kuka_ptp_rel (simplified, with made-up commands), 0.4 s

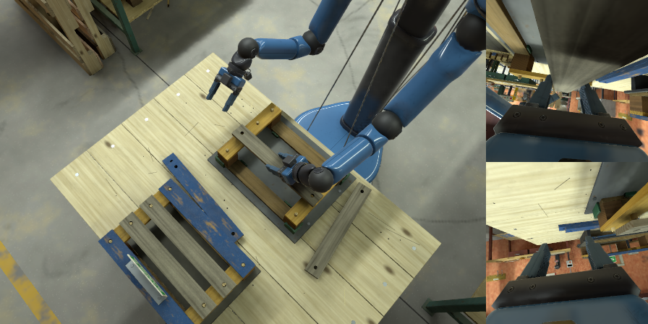R joints 17 10 110 19 -71 -20, 630 -313 149, 78 8 -62, -9 100 0, 69. L joints -5 38 65 49 -95 -77, 647 2 136, 0 -76 -65, 100 0 0, 53. Torso joints 708. Base. Camera 1083 278 1328, -27 -28 -92, -71 70 0

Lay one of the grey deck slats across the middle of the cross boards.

L: PTP_REL {A1 0.14, A2 -0.38, A3 -0.35, A4 -0.01, A5 0.38, A6 -0.65}
L: GRIP(43.4)
